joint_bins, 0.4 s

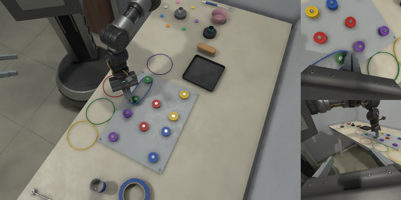R joints 72 46 -63 106 -46 38 -130, 483 -90 157, -21 93 -29, 93 28 23, 110. L joints 100 44 -104 91 -67 -19 -34, 669 366 39, 50 10 -86, 19 -98 0, 2. Torso joints 570. Camera 1096 424 843, -46 4 -89, 15 99 -3

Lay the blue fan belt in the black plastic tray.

128 128 128 128 128 128 128 255 159 132 104 137 110 138 178 1 128
